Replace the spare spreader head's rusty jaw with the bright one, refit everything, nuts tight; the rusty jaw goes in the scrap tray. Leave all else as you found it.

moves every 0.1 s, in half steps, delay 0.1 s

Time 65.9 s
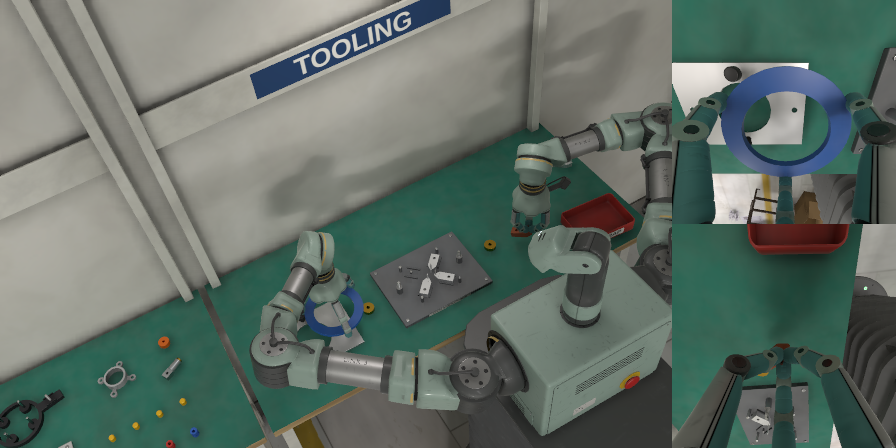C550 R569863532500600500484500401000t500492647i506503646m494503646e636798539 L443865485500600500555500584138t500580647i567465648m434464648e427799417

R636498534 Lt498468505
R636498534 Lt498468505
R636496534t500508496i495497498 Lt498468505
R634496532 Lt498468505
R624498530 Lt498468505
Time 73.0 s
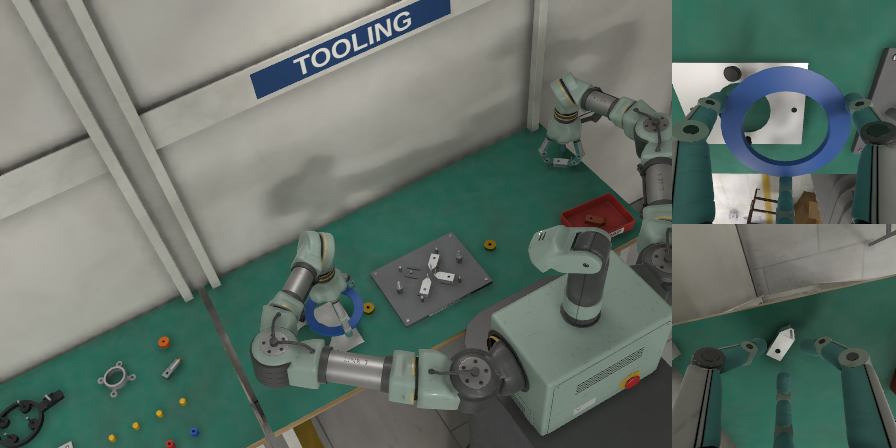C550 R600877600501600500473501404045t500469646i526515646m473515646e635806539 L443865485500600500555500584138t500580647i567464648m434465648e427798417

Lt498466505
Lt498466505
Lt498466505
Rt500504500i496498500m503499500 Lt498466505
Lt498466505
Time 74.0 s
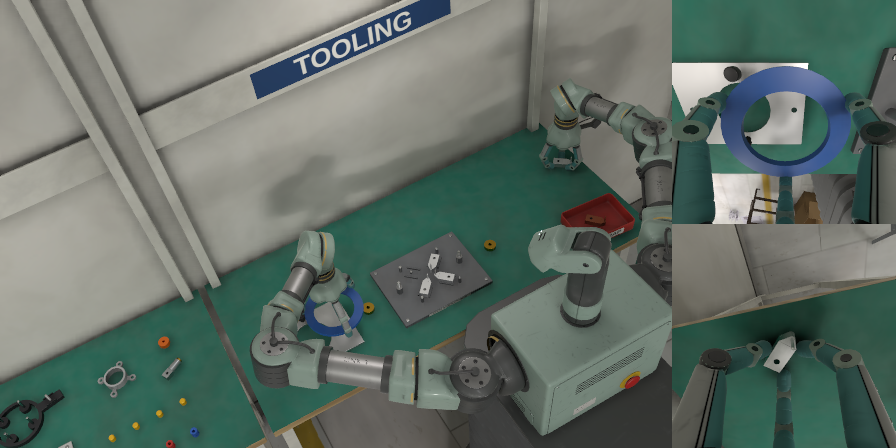C550 R600881600500600500473500404033t500475646i520512647m477513646e635809539 L443865485500600500555500584138t500580647i567464648m434465648e427798417

Rt500501501i500499500m503498501 Lt498466505m532526502
Rt500499500i501500500m504498500 Lt498466505
Rt500504498i495497498m503498498 Lt498466505
Rt500508497i491494496m506496497 Lt498466505
Rm504497497 Lt498466505
Rm504497498 Lt498466505
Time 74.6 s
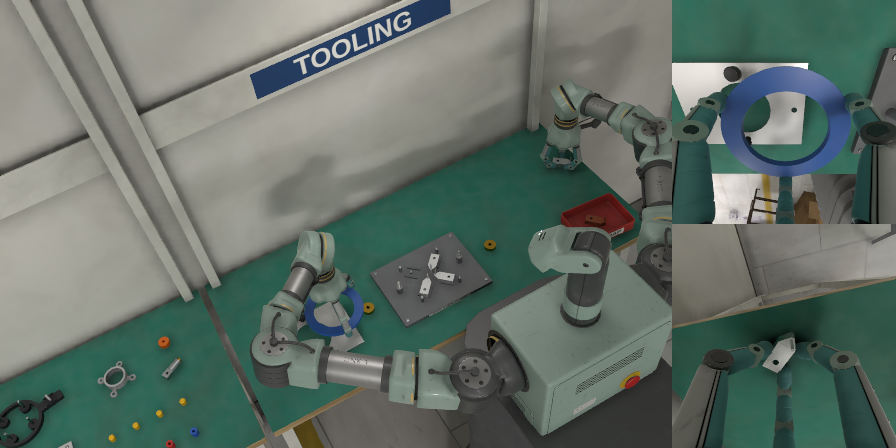C550 R600881600500600500473500404027t500477647i517512646m482511646e635809539 L443865485500600500555500584138t500580647i567464648m434465648e427798417

Ri494493497m502497499 Lt498466505
Ri495493497 Lt498466505
Ri495492497 Lt498466505
Lt498466505
Lt498466505
R500496498 Lt498466505
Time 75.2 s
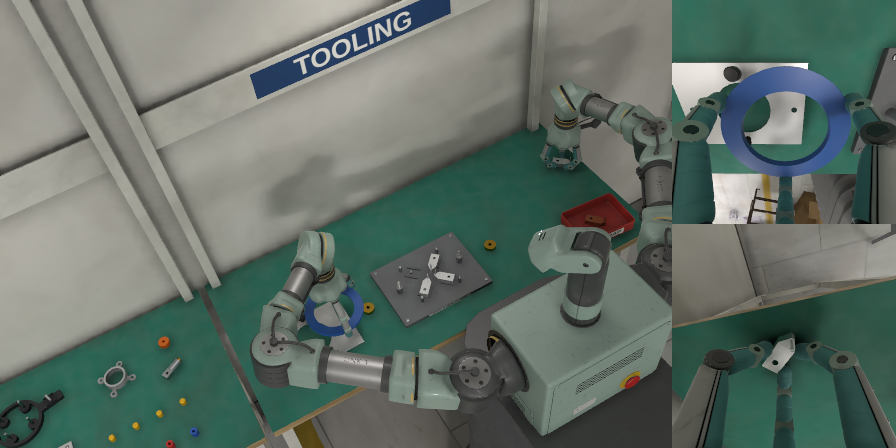C550 R600881600500600500473500404026t500477647i517511646m483511645e635809539 L443865485500600500555500584138t500580647i567464648m434465648e427798417

R500484498 Lt498466505
R500468498i496492497m501497499 Lt498466505
R500442496 Lt498466505
R498424492 Lt498466505
R477410475m500497500 Lt498466505
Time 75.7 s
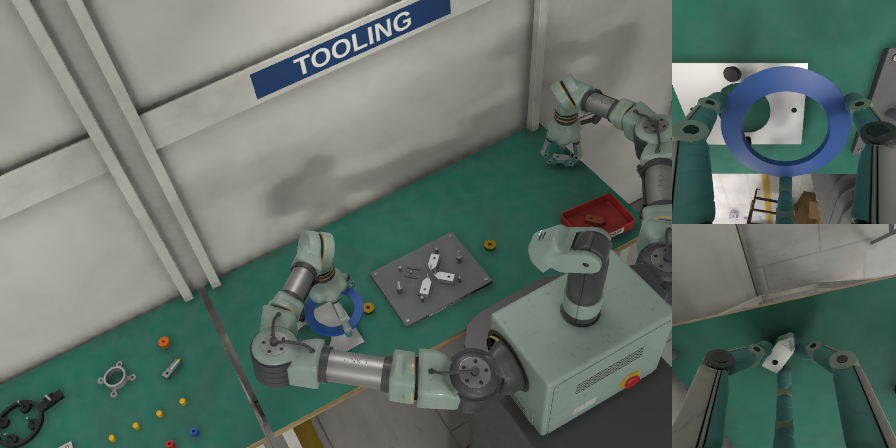C550 R600876600500600500473500404026t500477647i517510646m483510645e635807539 L443865486500600500555500584138t500580647i567464648m434465648e427798417

R450410456500502500500 Lt498466505
R417432430 Lt498466505i475519504
R394462411 Lt498466505
R379486398 Lt498466505
R375494394500502500500 Lt498466505
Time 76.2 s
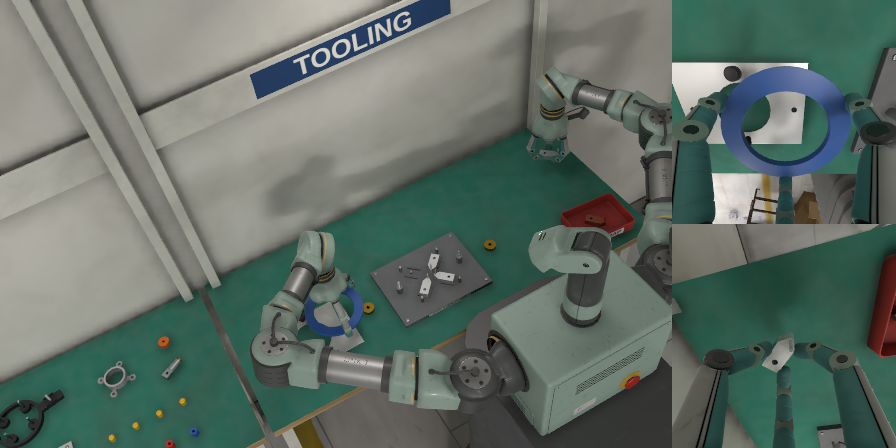C550 R586863590500600501472501404026t500477647i517510646m482510646e636798539 L443865485500600500555500584138t500580647i567464648m434465648e427798417

R373496392 Lt498466505
R375496392 Lt498466505
R373496392t500508497m499497500 Lt498466505
R375498394498502500500 Lt498466505
R373498394 Lt498466505
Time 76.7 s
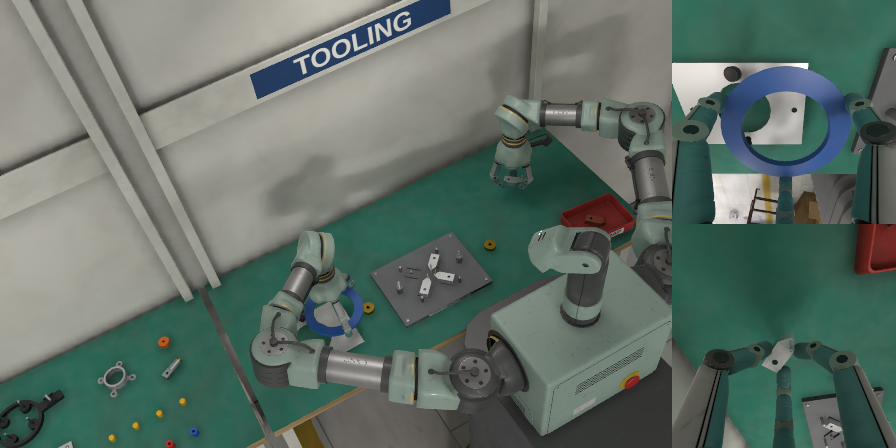C550 R559862569500600501471501404026t500477647i517510646m482510646e626797541 L443865485500600500555500584138t500580647i567464648m434465648e427798417

R375498394 Lt498466505
R373496394500502502500 Lt498466505
R375496394 Lt498466505
R375496394 Lt498466505
R375498394 Lt498466505
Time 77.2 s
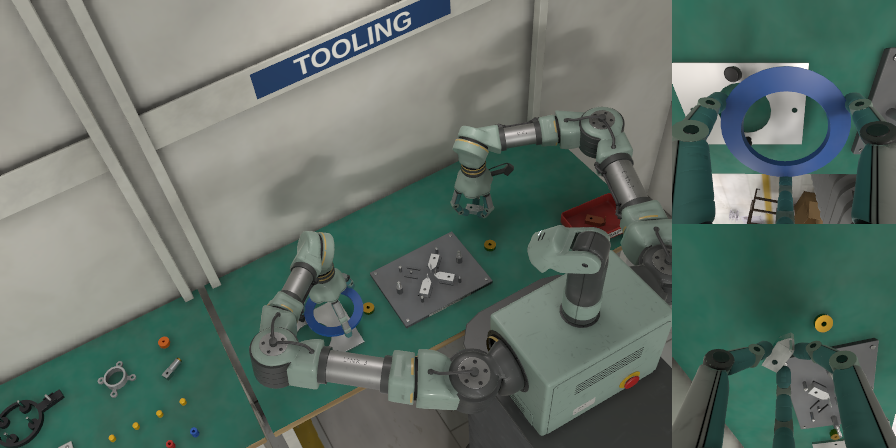C550 R532862548500600501470501405026t500477647i517510646m482510646e605798541 L443865485500600500555500584138t500580647i567464648m434465648e427798417

R375498394500502500500 Lt498466505
R375498394 Lt498466505m531525502
R375496394 Lt498466505
R381500397 Lt498466505
R400518413 Lt498466505
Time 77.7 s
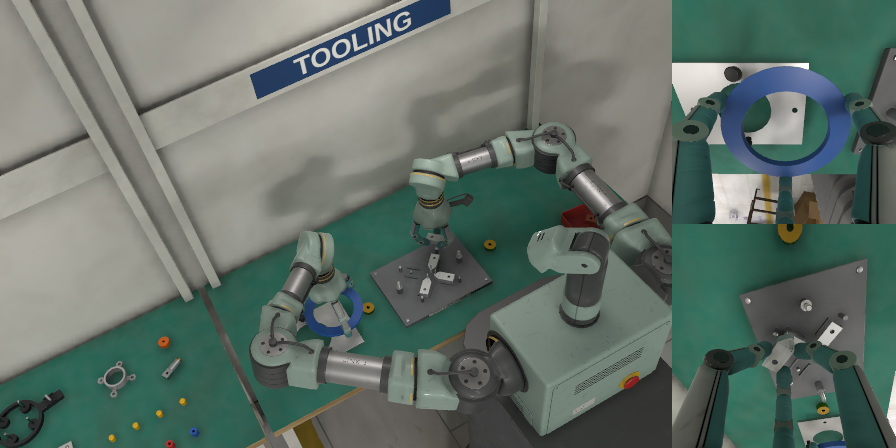C550 R505863527501600501469501405026t500477647i517510646m482510646e578799534 L442865485500600500555500584138t500580647i567464648m434465648e427798417

R423538434500502502500 Lt498466505
R456550460 Lt498466505
R481550481 Lt498466505
R498534494 Lt498466505
Lt498466505
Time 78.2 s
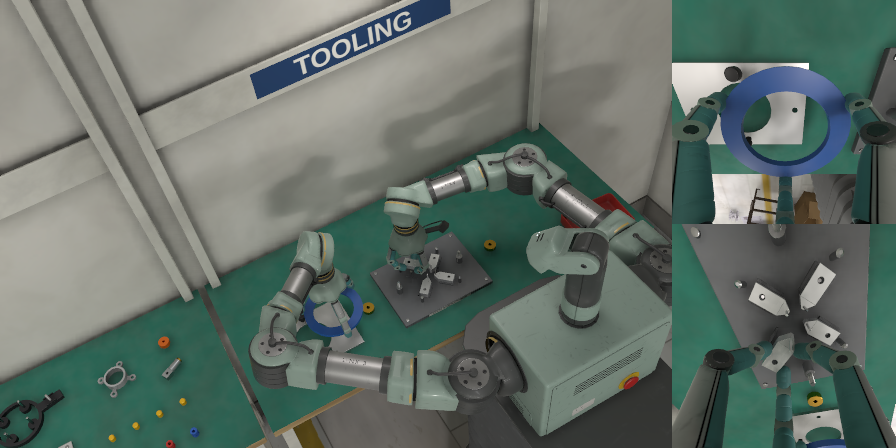C550 R492871517500600500468501405026t500477647i517510646m482510646e562804526 L443865485500600500555500584138t500579647i567464648m434464648e427798417

Lt498466505
Lt498466505
Lt498467505
Lt498467505
Lt498467505
Lt498467505
R506496500 Lt498467505
Lt498467505
Lt498467505
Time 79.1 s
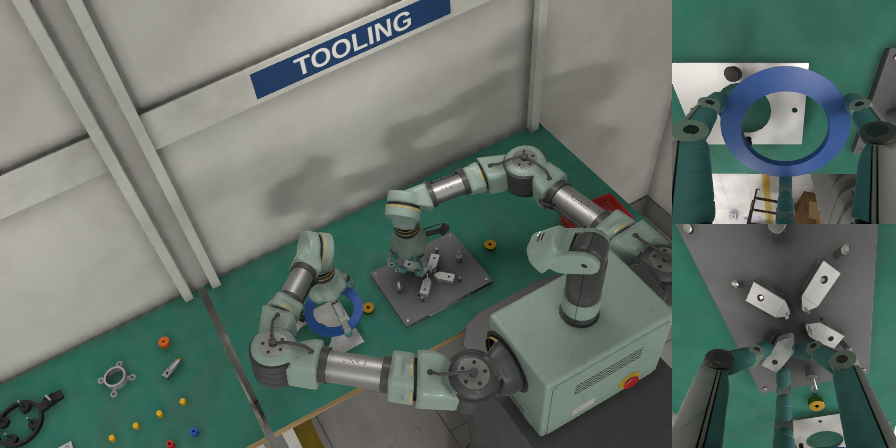C550 R492872517500600501468501405026t500477647i517510646m482510646e562806526 L443865485500600500555500584138t500579647i567464647m434465648e427798417

Lt498467505
Lt498466505
Lt498466505i475518504
Lt499467505
R504502498502498500500 Lt499467505
R506510496504492502500 Lt499467505
R508518494506490504500i496493498m499497499 Lt499467505
R508520494 Lt499467505
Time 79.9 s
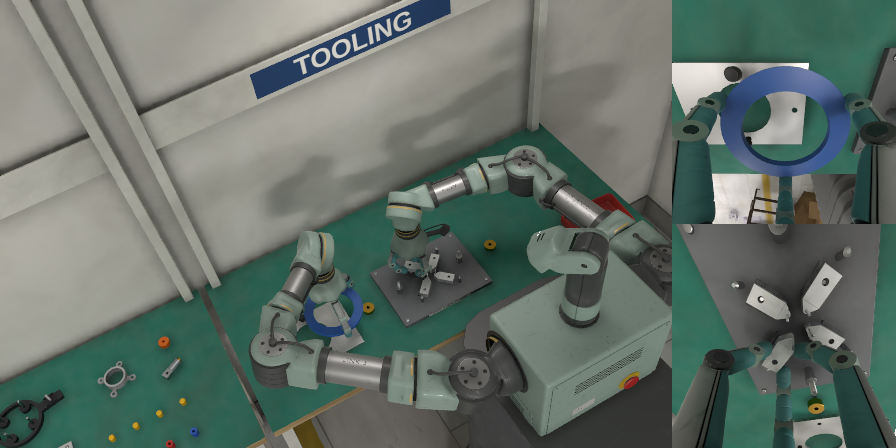C550 R492873517500600501469501405026t500477647i517510646m482510646e562806526 L443865485500600500555500584138t500579647i567464647m434465648e427798417

R506518498 Lt499467505
R504516498 Lt499467505
R502512498 Lt499467505
Lt499467505
R504502498 Lt499467505
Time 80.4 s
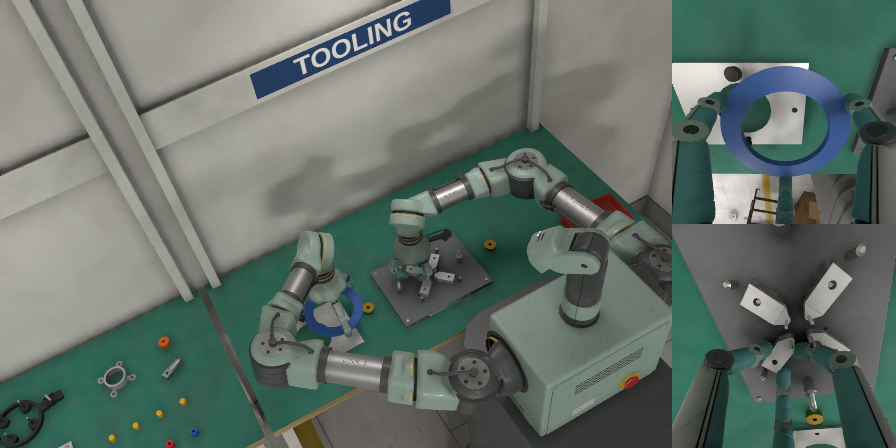C550 R492878516498600503472503404026t500477647i517511646m482510645e563809527 L443865485500600500555500584138t500579647i567464647m434465648e427798417

Lt499467505
Lt499467505
R504498500 Lt499467505
Rt500506498i498495498m500498500 Lt499467505
R502500500t500502499i499498499m500499500 Lt499467505
Rt500499500i501500500m499500500 Lt499467505
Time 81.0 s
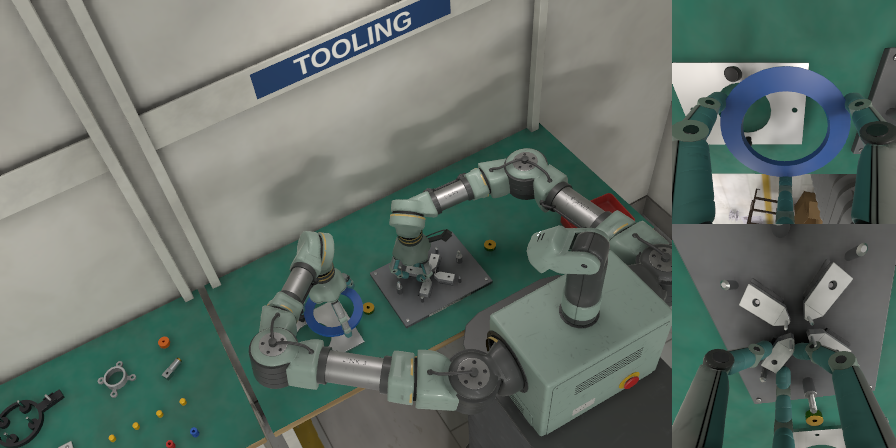C550 R493878516499600503472503404026t500476647i516511646m482510645e563809527 L443865485500600500555500584138t500579647i567464647m434465648e427798417

Rt500498500i502501500m498501500 Lt499467505
Rt500498500i503501500m497501500 Lt499467505
Rm497501500 Lt499467505
R504498498 Lt499467505
R504484498500498500500i503502501m498501501 Lt499467505
R504468498500494500500m498501501 Lt499467505
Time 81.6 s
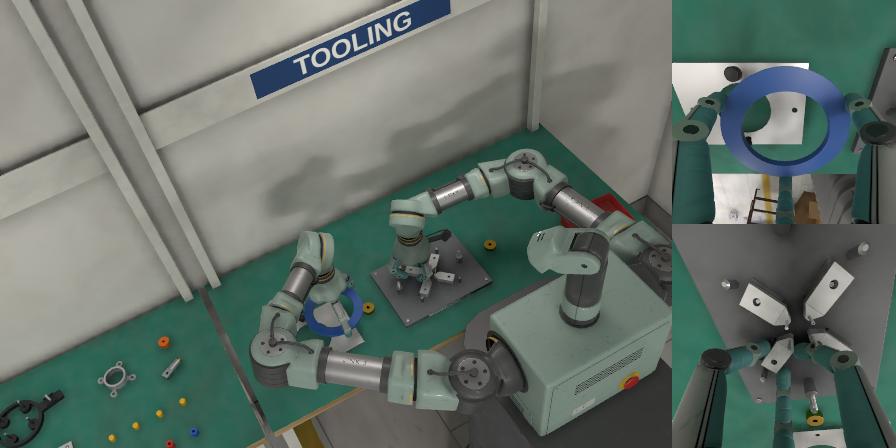C550 R492878516499600503472503404030t500473647i517511646m480511645e562809527 L443865485500600500555500584138t500579647i567464647m434465648e427798417

R504444500500480500500t500501500i504502502m500500501 Lt499467505
R512428503500460500500i503501500 Lt499467505
R541434516500438498500m500501500 Lt499467505i474518504
R577452528500420496500t500497500i504502500m497503501 Lt499466505
R610474545500410496500t500497499i504502500m496503500 Lt499466505
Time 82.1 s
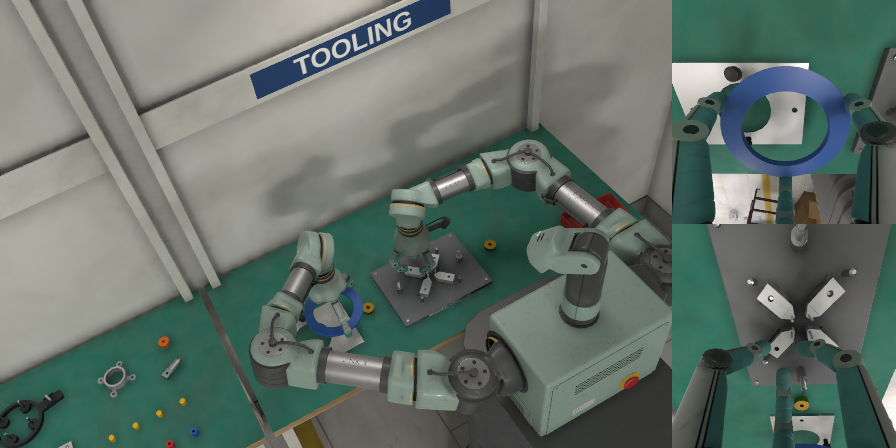C550 R494868517498600503490503401033t500474647i521513646m479511646e564802528 L443865485500600500555500583138t500579647i567464647m434465648e427798417

R631488554498404496500 L506496502t499467505
R641496557498402498500m498501500 L520496509t499467504
R643500557498402498500i501500500 L541496518t499467504
R643500555498402498500 L572496535t499467504
R641500555498404496500 L598496547t499467504m531525502
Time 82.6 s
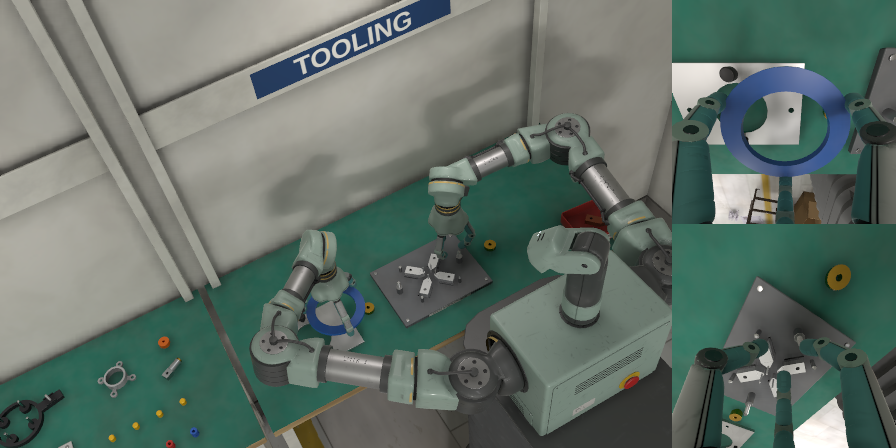C550 R519866527499600502554502416041t500471646i525515647m475514646e589795538 L445865487500600500555500584137t500579647i567464647m434464648e427798419

R635502552498408496500 L619496560t499467504
R622502548500416498500 L631496568t499467504
R598500539500432498500 L638496572t499467504
R571498529500450500500 L642496571t499467504m531524502
R543498514500470498500 L641496569t499467504
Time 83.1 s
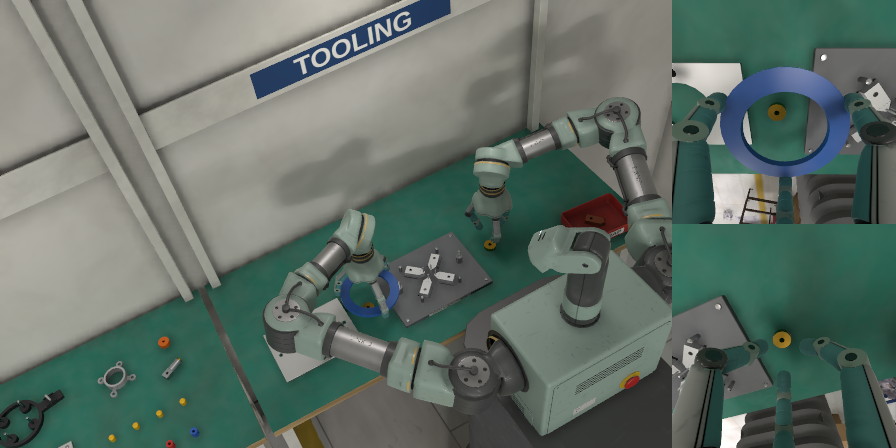C550 R545866537500600500593501463041t500471646i525515647m475514646e614792541 L468865498500600500555500584137t500579647i567464647m434464648e433798438

R520498505 L639496570t499467505
R506498500500496500500 L629498566t499467505
L617500559t499467505
L584512542t499467505
L551522524t499467505
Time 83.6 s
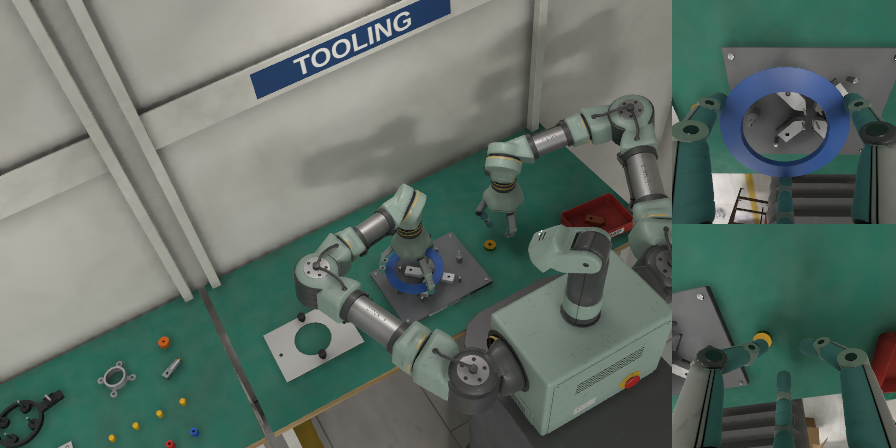C550 R551866539500600500597500476041t500471646i525515647m475514646e619791540 L496865512500600499555501584137t500579647i567464647m434464648e447799461

L522522509t499467504
Lt499467504
Lt499467504
L500498496502500500500t499467505
Lt499467505
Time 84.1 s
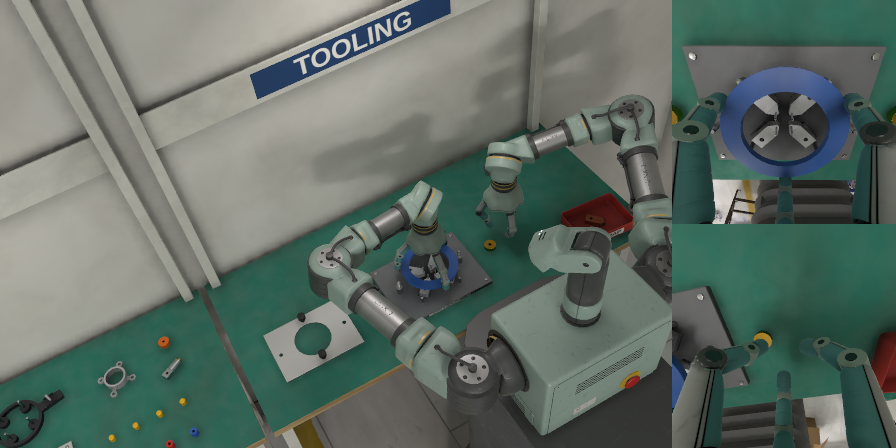C550 R551866539500600500597500475041t500471646i525515647m475514646e620791540 L502869515500600500555500584137t500579647i567464647m434464648e452802467

Lt499467505
Lt499467504
Lt499467504
Lt499467504
R498496498 L498498498t499467505
Lt499467505
Lt499467504m532524502
R500498496 Lt499467504
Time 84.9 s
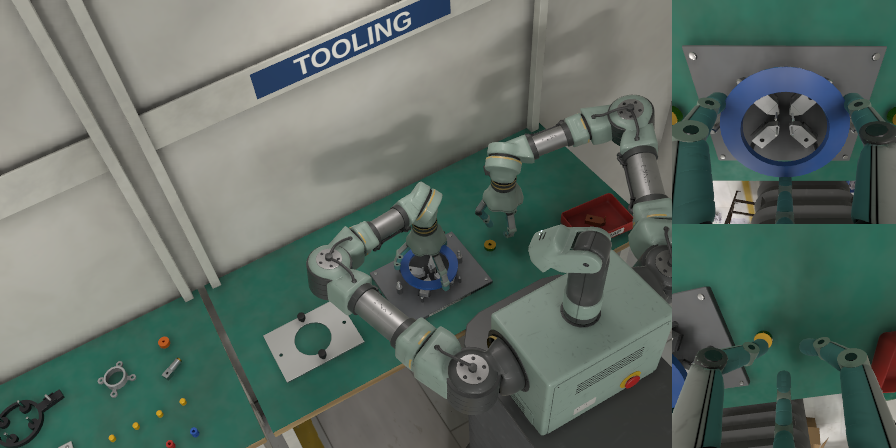C550 R551866539500600500597500475041t500471646i525515647m475514646e619791540 L502869515500600500555500584137t500579647i567464647m434464648e452802466

Lt499467504
Lt499467505
Lt499467505
L500502496t499467505
L502516494t499467504
L502526494t499467504
L504528494t499467504
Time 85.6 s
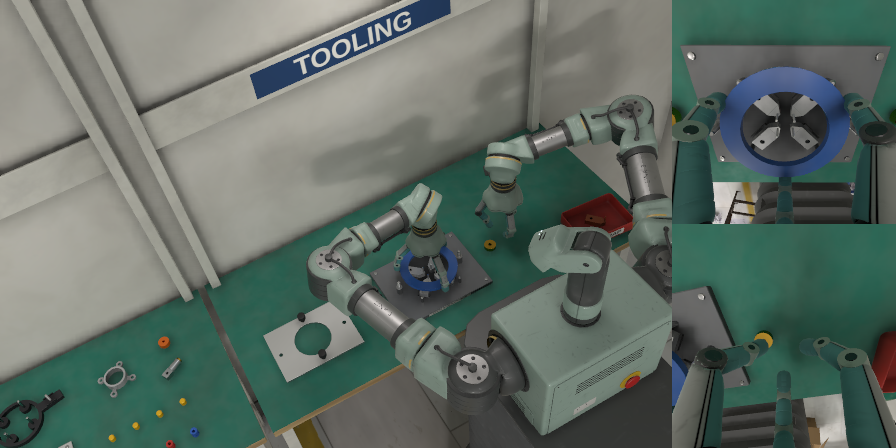C550 R550866539500600500597500475041t500471646i525515647m475514646e619791540 L502871515500600500555500584137t500579647i567463647m434464648e451803466

L502524496t499467504
L502520498t499467504
L500514498t499467504
L500508498t499467504
Lt499467505i474518504
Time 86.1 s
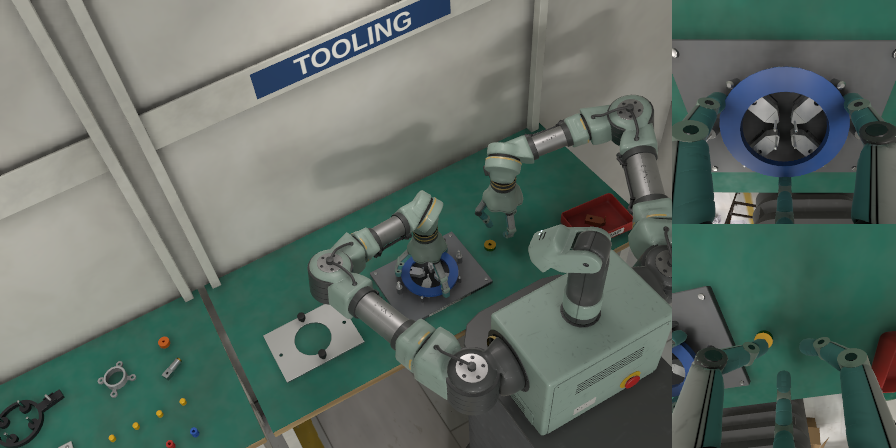C550 R550866539500600500597500475041t500471646i525515647m475514646e619791540 L502876514500600500555500583137t500578647i567463647m434464648e452806466

Lt499467505
Lt499467505
Lt499467504
Lt499476505i480513504m524518504
Lt500492502i494504502m508506502
Lt500501500i501500500m499500500
Lt500502500i502499500m498499500
L502498498t500503500i503499500m497499501
Lt500503499i503499499m498499500
hold
Lt500501499i501498499m498498499
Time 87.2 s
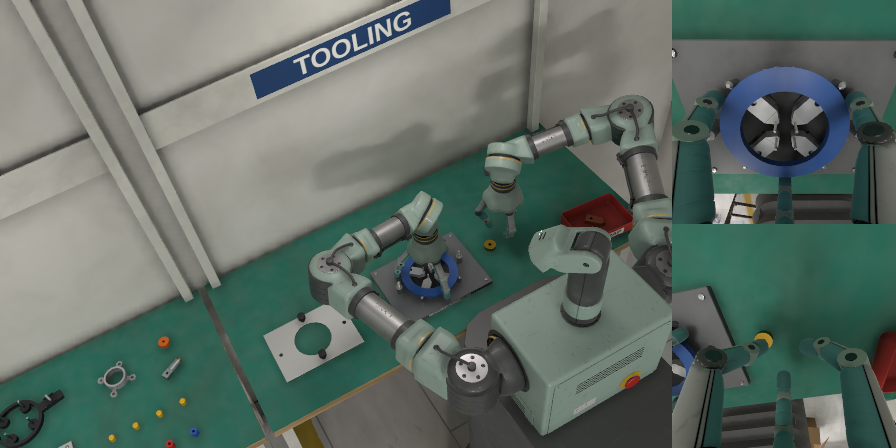C550 R550866539500600500597500475041t500471646i525515647m475514646e619791540 L502876514500600500555500584142t500583647i571462647m430461647e452807466

hold
Li501497500m498497499
Lm499498499
hold
L500494498
L500476498
L496454496
L478436491
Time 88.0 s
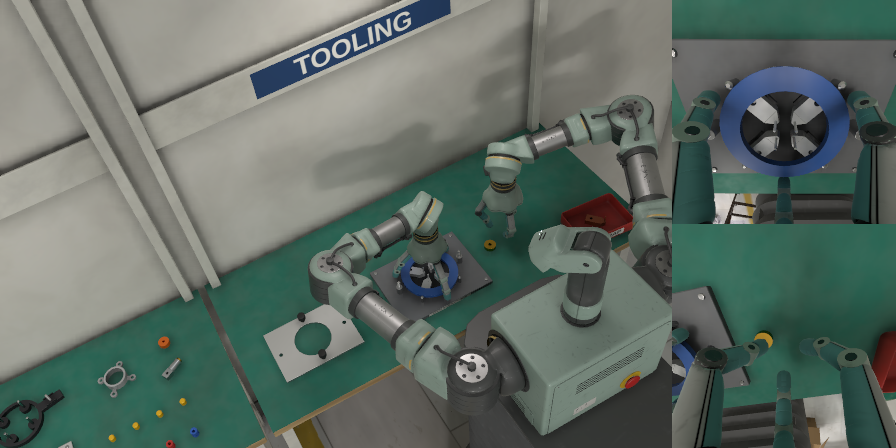C550 R550866539500600500597500475041t500471646i525515647m475514646e619791540 L502876514500600500555500583142t500584646i573458646m428458646e452806466

L449434480t500494501i494503501m504502501
L411450470t500486501i488507501m510506501
L376472458i489506500m510506500
L356490453498500500500t500490500i491505499m510506500
L347496449t500494499i491505499m509505499
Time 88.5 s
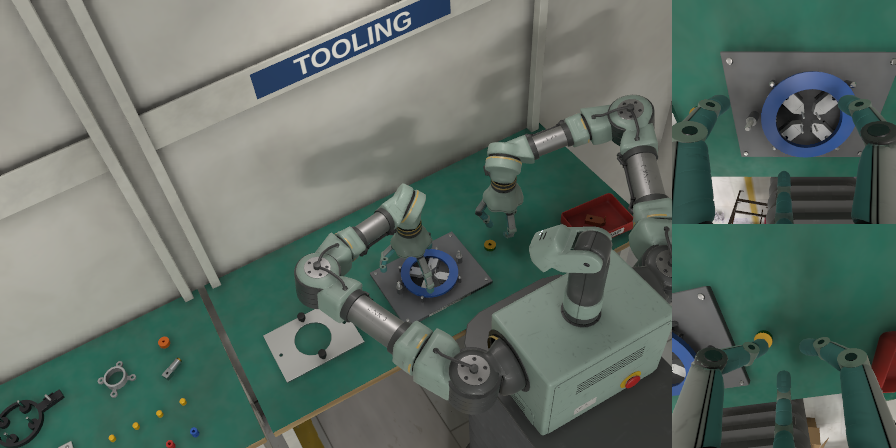C550 R551866539500600500597500475041t500471646i525515647m475514646e619791540 L490865511500600501555500583129t500572647i562464647m436463647e444799457

L347498449t500495500i490506500m510506500
L347496449t500495500i490506500m510506500
L348496451t500494500i489506500m511506500
L348498451t500493500i490506500m511506500
L348498451t500492500i490506500m511506500
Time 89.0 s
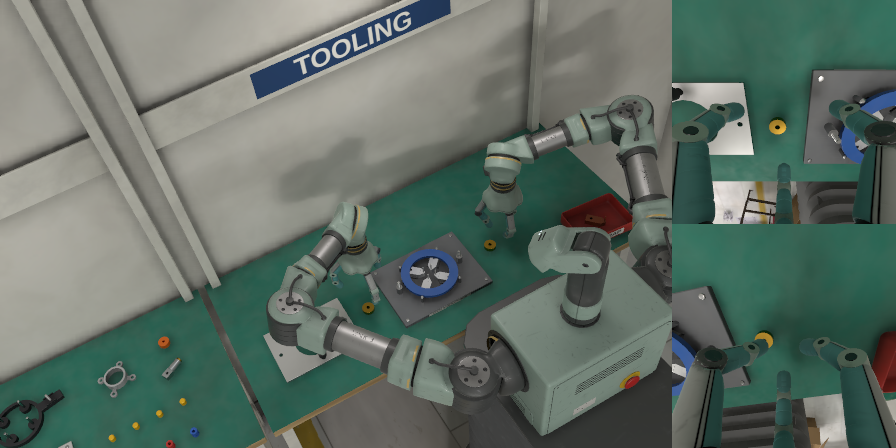C550 R550866539500600500597500475041t500471646i525515647m475514646e619791540 L458865502500600500555500583101t500563647i549472647m451472646e433798437

L350498451t500491500i490506500m511506500
L358498453t500491500i490506500m510506500
L372502456t500491500i490506500m510506500
L408512468t500491500i489506500m510506500
L443524481t500488500i489506500m510506500
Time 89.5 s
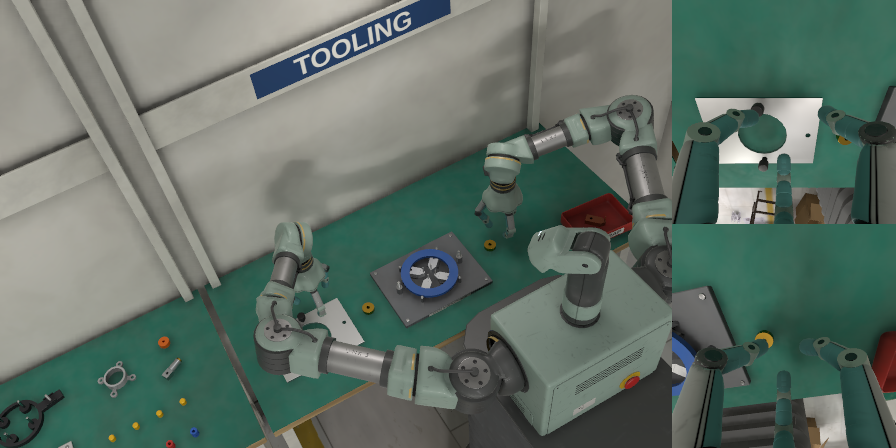C550 R550866539500600500597500475041t500471646i525515647m475514646e619791540 L428865493501600500555500584069t500550647i534481647m466480647e428798423

L478522491t500488500i491505500m509506500
L494514496t500488500i495503500m504503500
Lt500488500i497502500m504502500
Lt500498499i496502499m504502499
Lt500491497i486508494m515508494
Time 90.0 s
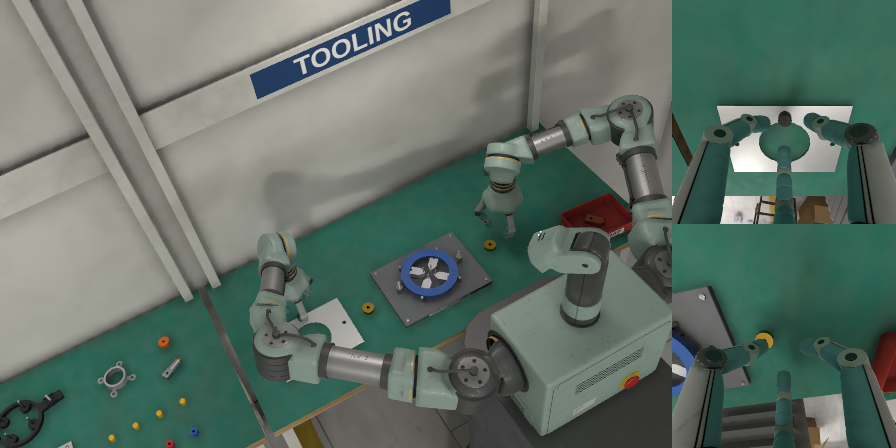C550 R550866539500600500597500475041t500471646i525515647m475514646e619791540 L420869491500600500555500583041t500532647i523487647m477487647e427800421

Lt500497500i499501500m501500500
Lt500489497i490506495m510505495
Lt500501502i507496503m493496503
Lt500500501
hold
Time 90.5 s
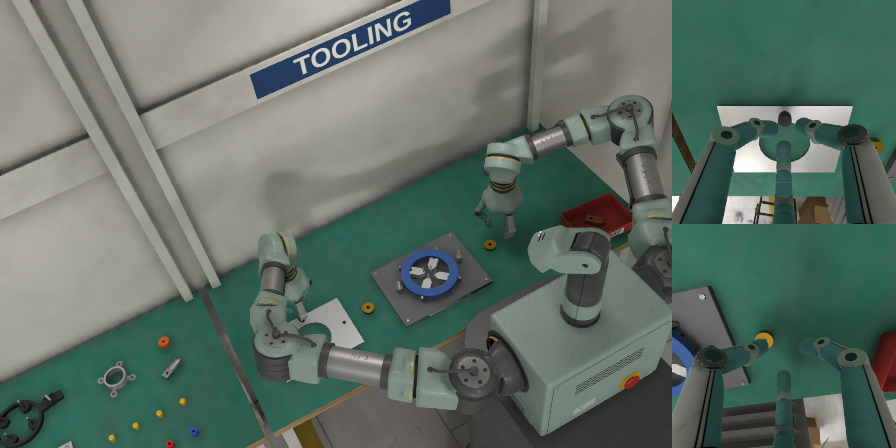C550 R550866539500600500597500475041t500471646i525515647m475514646e619791540 L420869491500600500555500583021t500523645i514492644m486491643e427800421

L504496500
L506494500
hold
L504496500
hold
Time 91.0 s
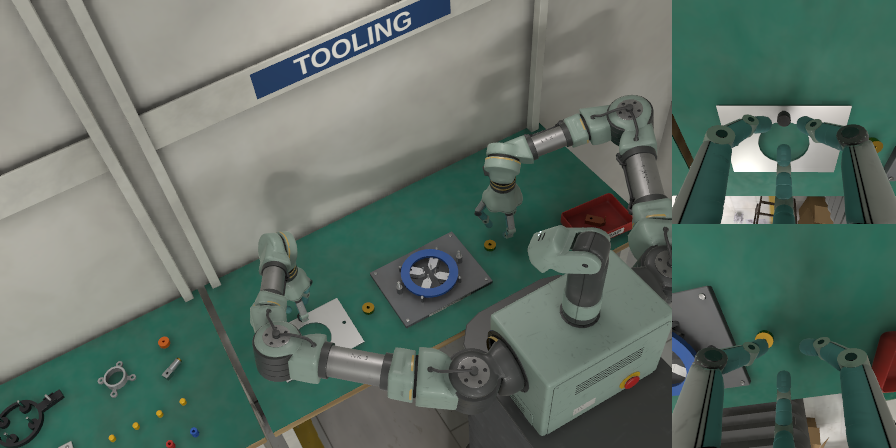C550 R550866539500600500597500475041t500471646i525515647m475514646e619791540 L420869491500600500555500583034t500525646i521488647m479487647e427800421

hold
L502514500
L500530500500502500500
L500544498
L502546498
L502540498
